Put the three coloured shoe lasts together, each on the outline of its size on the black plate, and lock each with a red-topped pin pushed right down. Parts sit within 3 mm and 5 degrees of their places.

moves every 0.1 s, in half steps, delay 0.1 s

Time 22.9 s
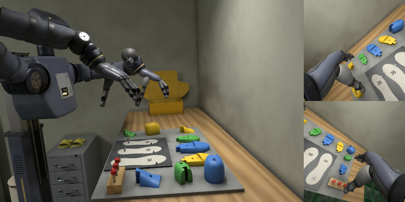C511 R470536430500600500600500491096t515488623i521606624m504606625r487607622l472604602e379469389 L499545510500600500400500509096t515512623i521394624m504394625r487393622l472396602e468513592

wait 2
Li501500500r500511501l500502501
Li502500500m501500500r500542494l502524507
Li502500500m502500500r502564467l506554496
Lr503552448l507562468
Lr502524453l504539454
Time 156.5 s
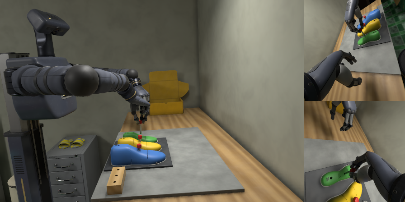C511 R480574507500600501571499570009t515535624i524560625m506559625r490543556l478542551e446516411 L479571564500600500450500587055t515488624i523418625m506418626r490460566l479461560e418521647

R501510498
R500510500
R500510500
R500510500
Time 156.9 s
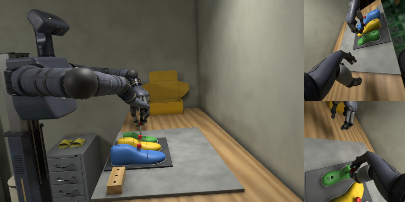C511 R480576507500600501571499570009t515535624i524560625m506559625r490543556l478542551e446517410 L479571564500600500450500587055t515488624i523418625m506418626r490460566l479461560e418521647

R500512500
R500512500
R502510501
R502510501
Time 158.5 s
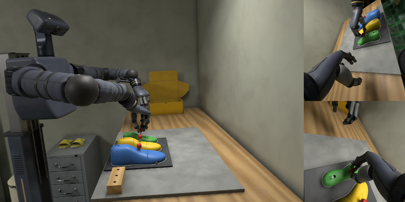C511 R480583507500600501571499570009t515535624i524559625m506559625r490543556l478542551e446522411 L479571564500600500450500587055t515488624i523418625m506418626r490460566l479461560e418521647

hold
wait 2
Rt500506498i499496499m500497499
R498500499t500501500i500499500m500499500
Rt500499500i500501500m500501500
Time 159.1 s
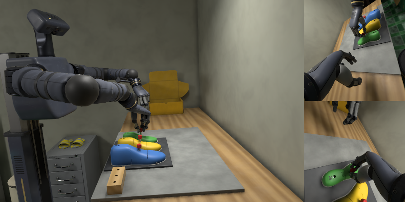C511 R480583507500600501571499570010t515534624i524560625m506559625r490543556l478542551e446522411 L479571564500600500450500587055t515488624i523418625m506418626r490460566l479461560e418521647

Rt500498500i500503500m500503500
Rt500497500i500504500m500504500
Rt500494500i500507500m500507500r500499501l500499501
Ri500505500r500499502
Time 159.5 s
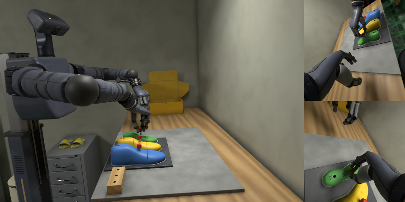C511 R480583507500600501571499570016t514531625i524563626m506562625r490543556l478542551e446522411 L479571564500600500450500587055t515488624i523418625m506418626r490460566l479461560e418521647

Rr500500505l500499504
Rr500499504l501499504
Rt501499500m501501500r500499507l501499506
Rl501499504
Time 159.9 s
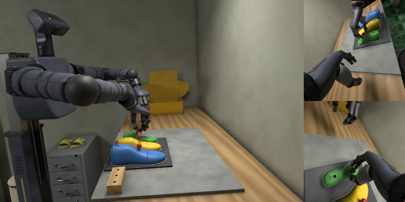C511 R480583507500600501571499570025t514527625i524567626m506567625r490541560l478540555e446522411 L479571564500600500450500587055t515488624i523418625m506418626r490460566l479461560e418521647

Rr500499505l501499504
Rr500500502l500500502
hold
hold
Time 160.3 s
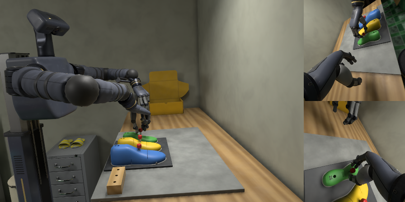C511 R480583507500600501571499570026t515526625i524567626m507568625r490540566l478539559e446522411 L479571564500600500450500587055t515488624i523418625m506418626r490460566l479461560e418521647

R500480500
R501460496
R501444477
R499440454
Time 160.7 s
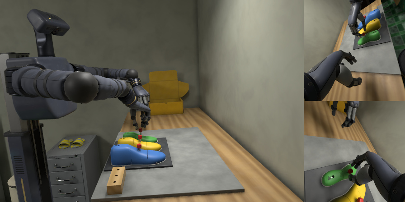C511 R480576505500600501571499570026t515526625i524567626m507568625r490541566l478539559e445518409 L479571564500600500450500587055t515488624i523418625m506418626r490460566l479461560e418521647

R500448431
R502462417
R501468413e437478437
R501470415e437478446
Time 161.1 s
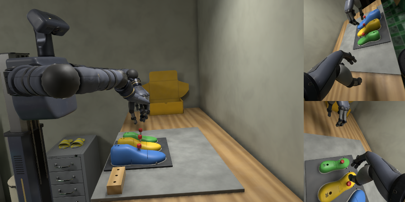C511 R480566488500600501571499570026t515526625i524567626m507568625r490541566l478539559e433512396 L479571564500600500450500587055t515488624i523418625m506418626r490460566l479461560e418521647

R500476431
R500482450
R502488473
hold
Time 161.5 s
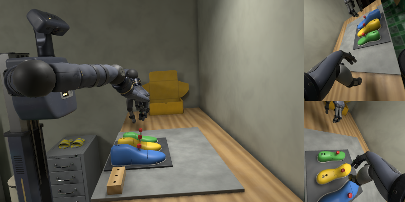C511 R480562477500600501571499570026t515526625i524567626m507568625r490541566l478539559e424510389 L479571564500600500450500587055t515488624i523418625m506418626r490460566l479461560e418521647

hold
R500500500
hold
hold
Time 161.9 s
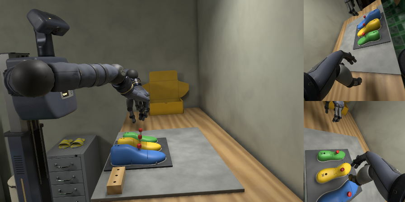C511 R480562477500600501571499570026t515526625i524567626m507568625r490541566l478539559e424510389 L479571564500600500450500587055t515488624i523418625m506418626r490460566l479461560e418521647

hold
hold
hold
hold
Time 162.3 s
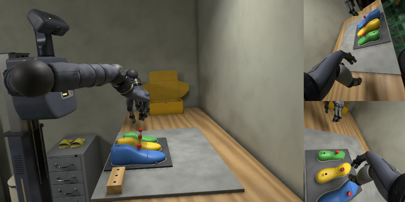C511 R480562477500600501571499570026t515526625i524567626m507568625r490541566l478539559e424510389 L479571564500600500450500587055t515488624i523418625m506418626r490460566l479461560e418521647

hold
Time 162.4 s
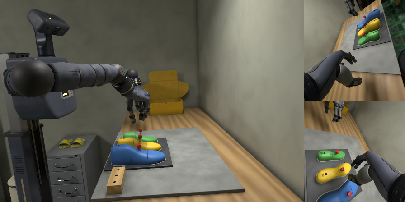C511 R480562477500600501571499570026t515526625i524567626m507568625r490541566l478539559e424510389 L479571564500600500450500587055t515488624i523418625m506418626r490460566l479461560e418521647

hold
hold
hold
hold
hold
hold
hold
hold
hold
R500500500
done
